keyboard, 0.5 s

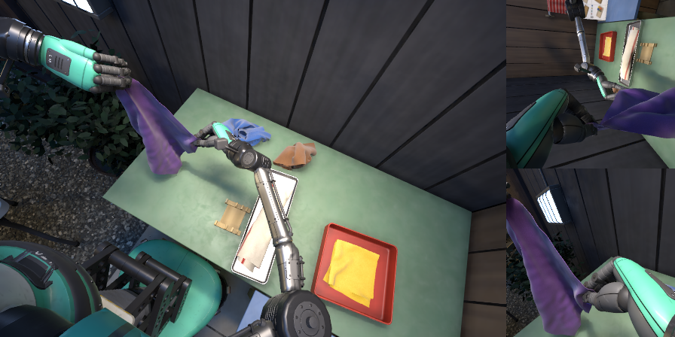R -135 585 364, -81 59 4, -3 -11 99, 0, tips 15 44 125, 25 51 126, 4 50 126, -13 47 122, -28 49 109. L -275 400 400, 47 70 54, -77 2 64, 0, tips 12 -43 125, 18 -51 126, 3 -50 127, -13 -47 121, -27 -49 109. Base. Camera 1560, 5 90 43, 100 -5 0

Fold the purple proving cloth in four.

R> d23 r22 s9 i4 e3 l13 L> a7 f16 w13 i2 q4 l1
